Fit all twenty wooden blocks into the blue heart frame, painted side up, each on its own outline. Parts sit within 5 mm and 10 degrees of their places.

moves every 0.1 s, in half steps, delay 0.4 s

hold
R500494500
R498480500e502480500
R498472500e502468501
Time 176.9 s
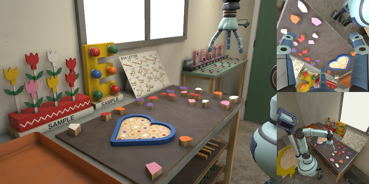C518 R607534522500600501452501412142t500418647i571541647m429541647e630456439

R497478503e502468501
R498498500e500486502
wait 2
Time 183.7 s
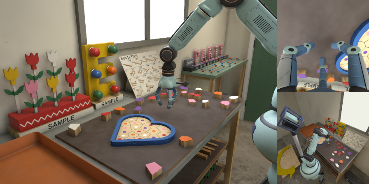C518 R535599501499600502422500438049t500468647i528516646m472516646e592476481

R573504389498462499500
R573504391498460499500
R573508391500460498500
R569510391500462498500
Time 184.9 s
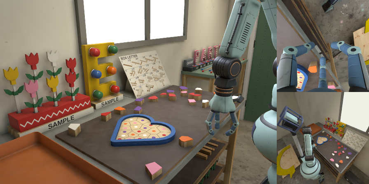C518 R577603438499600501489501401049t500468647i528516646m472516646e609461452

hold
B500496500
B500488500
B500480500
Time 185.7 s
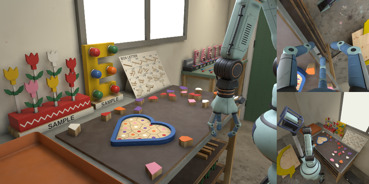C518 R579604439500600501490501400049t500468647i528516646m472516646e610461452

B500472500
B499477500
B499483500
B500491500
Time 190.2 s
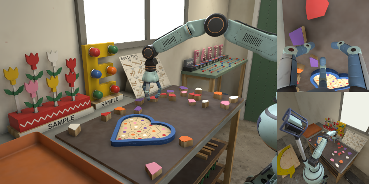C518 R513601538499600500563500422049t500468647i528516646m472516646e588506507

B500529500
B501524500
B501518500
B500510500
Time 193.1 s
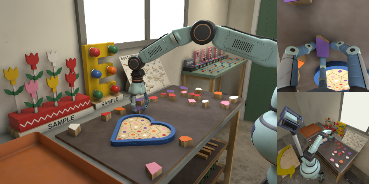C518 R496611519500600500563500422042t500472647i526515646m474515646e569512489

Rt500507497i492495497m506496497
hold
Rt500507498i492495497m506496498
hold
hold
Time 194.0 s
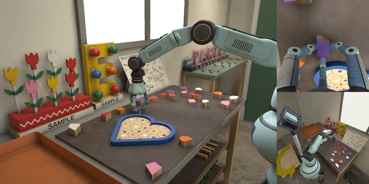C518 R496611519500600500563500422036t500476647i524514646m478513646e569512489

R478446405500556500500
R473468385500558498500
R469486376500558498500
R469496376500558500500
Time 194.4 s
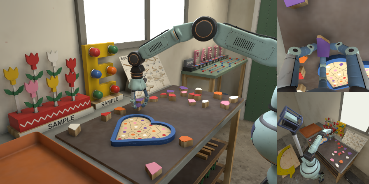C518 R495604516499600500550501413036t500476647i524514646m478513646e570508487

R471508375500558500500
R472518381500556500500
R476530397498554500500
R481534420498548500500
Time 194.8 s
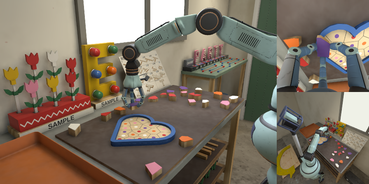C518 R489595493500600501509501400036t500476647i524514646m478513646e569502475

R488532449498534500500
R494524475500520500500
R498514490500510500500i493494497m507497498
hold
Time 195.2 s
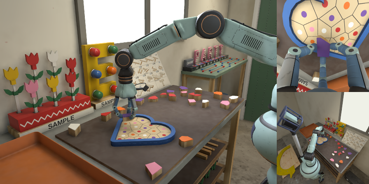C518 R484599467500600501467501405036t500476647i524514646m478513646e565505463

hold
hold
R496502501
R492502500
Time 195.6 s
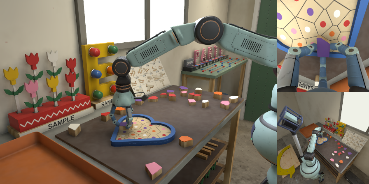C518 R482604460500600501451501413036t500476647i524514646m478513646e563510459

R492504500
R496506499500502500500
R498514500
R500520500
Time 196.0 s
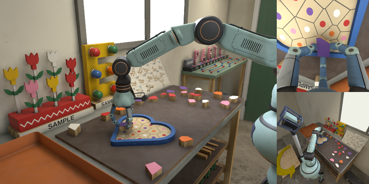C518 R481604460500600501451500413036t500476647i524514646m478514646e563510459

R498516500
R494506501
hold
hold
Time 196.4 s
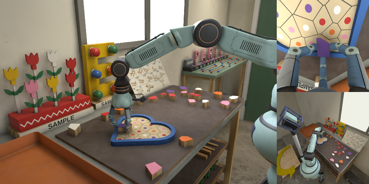C518 R480606460500600500450500413036t500476647i524514646m478514646e562512459

R500500500
hold
Rt500505498i494496498m504497499
Rt500502499i498499499m501499499
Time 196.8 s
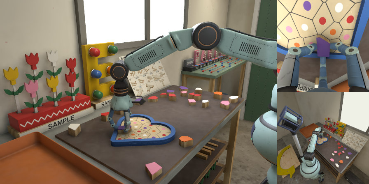C518 R480608460500600500450500413035t500476647i524514646m479513646e561514459

Rt500499500i501501500m499501500
Rt500497500i503501500m497502500
Rt500495500i504502500m496503500
Rt500492500i506503500m495503500
Ri503501500m496502500
Rt500497500i500500499
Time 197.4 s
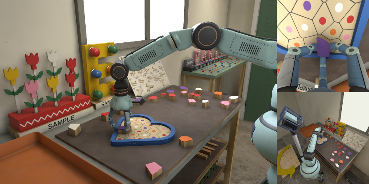C518 R480608460500600500450500413037t500475647i525515647m478514646e561514459

R500498500t500504499i495497500m502498500
R500482500500502500500i496498500
R503464505500506500500t500501500i499500500m500499500
R519454537500512500500t500504499i496498499m504497499
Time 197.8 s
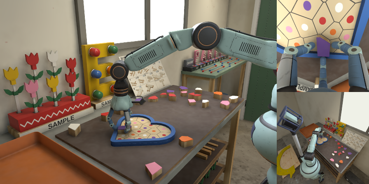C518 R480608460500600500450500413050t500467647i530517647m473517646e561514459

R536456576500518500500t500499500i499500500m500499500
R548466602498518500500t500503499i496497499m504498499
R555480612500518500500t500499500i501500500m500501500
R556488616500518500500t500503499i496498499m504498499
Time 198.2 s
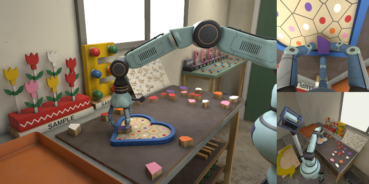C518 R480604460500600501448500414044t500470646i526515646m474515646e562512459

R556490616500520498500t500499501i501501501m499501501
R556494616500520498500
R556496618502518500500
R558498616502518500500
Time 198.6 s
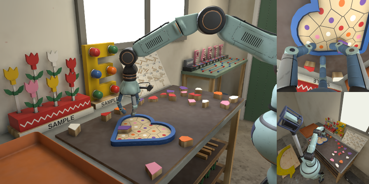C518 R489597480499600500437499422039t500472646i524514646m476514646e569500469

R556498616500518500500m499500500
R556502616500518500500
R556502616501518498500
R556504616501520498500
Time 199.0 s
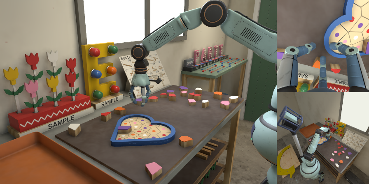C518 R502596506499600500427499432041t500471647i524514647m476514647e576494482

R556506616500520500500
R556508616500518500500
R556510616502518500500
R553514615502518500500
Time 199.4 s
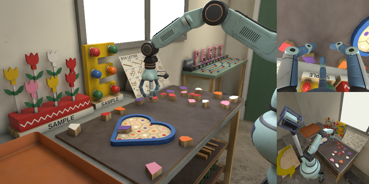C518 R514596531499600500418499442042t500471647i525514647m475514647e582493494

R553516611502518500500
R545518596502516500500
R539520579500516500500
R527520553500512500500
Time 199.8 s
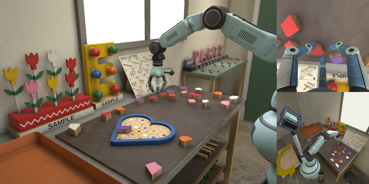C518 R526597557499600500411499455042t500471647i525514647m475514647e587499506

R513516530502506500500
R505508511
hold
hold
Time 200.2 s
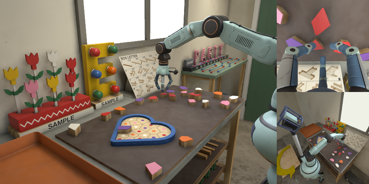C518 R537601578500600499406500467042t500471647i525514647m475514647e592509518

hold
R497510503
R495520503
R497528503
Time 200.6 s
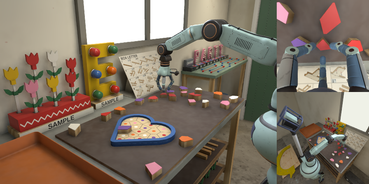C518 R539603582500600500405500469042t500471647i525514647m475514647e592512520

R499530502
R500528500
R500518500
R500508500
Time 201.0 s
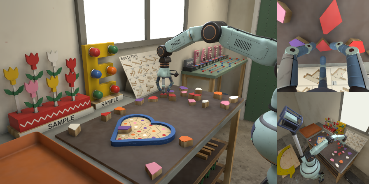C518 R538606582500600500405500469042t500471647i525514647m475514647e592514520

hold
Rt500505500i496497500m504497500
hold
Rt500505500i495497500m505498500
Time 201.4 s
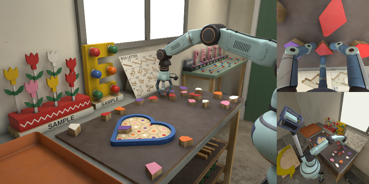C518 R538611583500600500405500469042t500471647i525514647m475514647e591517521

Rt500505500i495498500m505498500
Rt500505500i495497500m505498500
Rt500502499i496498499m503498499
Rt500505497i492496496m507495496
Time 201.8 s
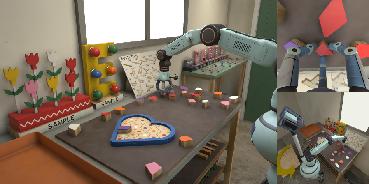C518 R538611583500600500405500469034t500475647i522512647m478512647e591517521

hold
hold
Ri494496497m507497497
hold
hold
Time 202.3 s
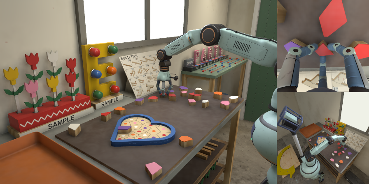C518 R538611583500600500405500469029t500477647i519511647m480511647e591517521

R500482500
R500458498
R496424491500506500500
R491406478500514500500
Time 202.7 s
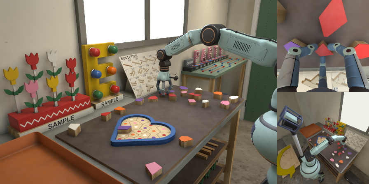C518 R538611583500600500405500469029t500477646i519511647m480511646e591517521

R474420440500524500500
R457450403500532500500
R448470385500536500500
R450480380498538499500
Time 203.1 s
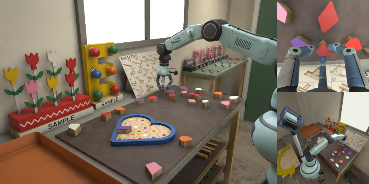C518 R537599581500600501404500472029t500477646i519511647m480511646e592512520

R450488380498538499500
R450492382498536500500
R448494381498536500500
R448494383500536500500
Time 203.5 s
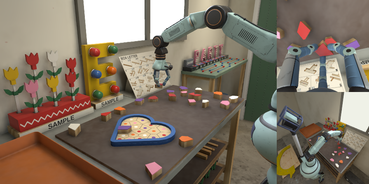C518 R528589560499600501400499496029t500477646i519511646m480511646e590497508

R448498383500538500500
R450500380498538500500
R449502378498538500500
R448504381500536500500
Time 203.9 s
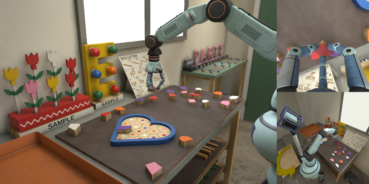C518 R517587535500600501403499524029t500477646i519511646m480511646e586490495

R448506383500536500500
R448508381498538500500
R448510381498538500500
R450514382498536500500
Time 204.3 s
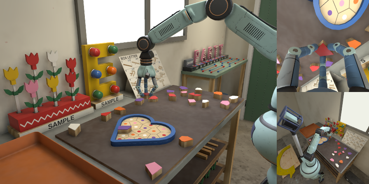C518 R506587508500600501413499550029t500477646i519511646m480511646e581488483

R450518382500536500500
R448522383500538500500
R448528385500538502500
R452534390499536502500
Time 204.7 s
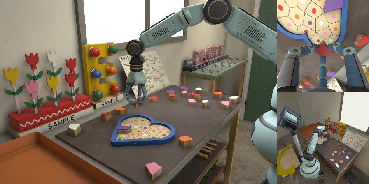C518 R495589482500600500430500572029t500477646i519511646m480511646e574492471

R460540409499534502500
R470544431500530500500
R482538459500522500500
R492528483498512500500
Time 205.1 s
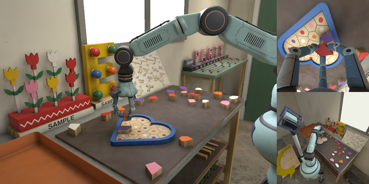C518 R483595457500600501453499588029t500477646i519511646m480511646e566502459

R497514497499506502500
hold
hold
R502502500
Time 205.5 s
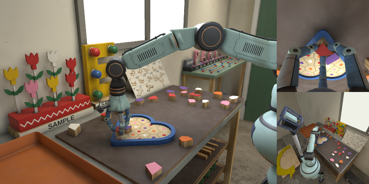C518 R478603444500600501471499596029t500477646i519511646m480511646e561514451

R504506501500502500500
R502516501
R500522500
R497518497
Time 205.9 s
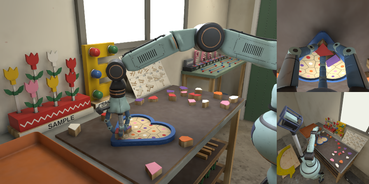C518 R478604444499600500472500596029t500477646i519511646m480511646e561515451

R497508497
R498502499
hold
hold
